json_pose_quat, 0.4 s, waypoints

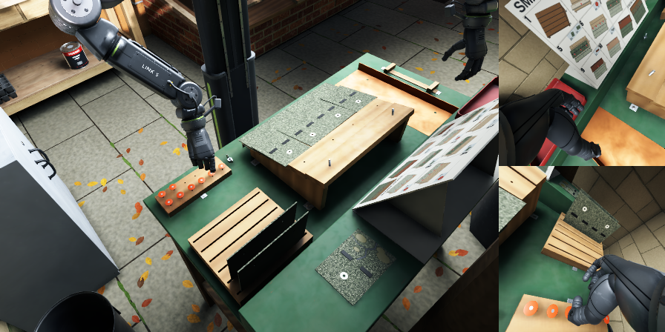R 328 -407 931, -9 2 -100, 92 -38 -9, 17, tips 14 19 90, 14 61 91, 5 37 62, -8 34 55, -18 33 49. L 616 279 1037, -34 0 -94, -88 34 32, 60, tips 12 -3 105, 18 -75 105, 3 -76 105, -10 -76 102, -23 -76 91. Base. Camera 892 -677 1625, -53 38 -76, 65 75 -8
{"right": {"position": [0.328, -0.407, 0.931], "rotation": [0.034, -0.831, -0.555, 0.029], "gripper": 0.017, "thumb": [0.014, 0.019, 0.090], "index": [0.014, 0.061, 0.091], "middle": [0.005, 0.037, 0.062], "ring": [-0.008, 0.034, 0.055], "little": [-0.018, 0.033, 0.049]}, "left": {"position": [0.616, 0.279, 1.037], "rotation": [0.141, 0.565, -0.807, -0.101], "gripper": 0.060, "thumb": [0.012, -0.003, 0.105], "index": [0.018, -0.075, 0.105], "middle": [0.003, -0.076, 0.105], "ring": [-0.010, -0.076, 0.102], "little": [-0.023, -0.076, 0.091]}, "base": [0.000, 0.000, 0.000]}

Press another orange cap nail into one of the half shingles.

{"right": {"position": [0.266, -0.504, 0.887], "rotation": [0.001, -0.865, -0.502, 0.000], "gripper": 0.015, "thumb": [0.015, 0.019, 0.090], "index": [0.014, 0.059, 0.091], "ring": [-0.009, 0.034, 0.055], "little": [-0.018, 0.033, 0.050]}, "left": {"thumb": [0.013, -0.004, 0.105], "little": [-0.023, -0.078, 0.091]}}
